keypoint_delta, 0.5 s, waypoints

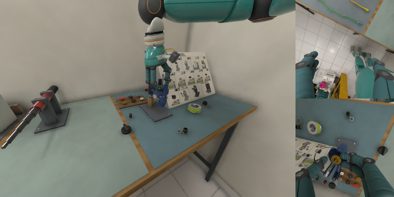R 43 128 365, 14 98 14, -72 20 -67, 32, tips 0 -52 145, 12 -2 139, -12 -2 139. L -369 -66 -211, -1 100 1, 62 0 78, 126, tips 0 75 145, 12 -74 147, -12 -74 147. Base. Head -46 26. Camera 271, 0 43 90, 100 0 0

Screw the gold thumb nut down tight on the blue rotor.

R503500503492502492508497507t500510501i500500501m500500500 L500500501500501499500500499 B500500500
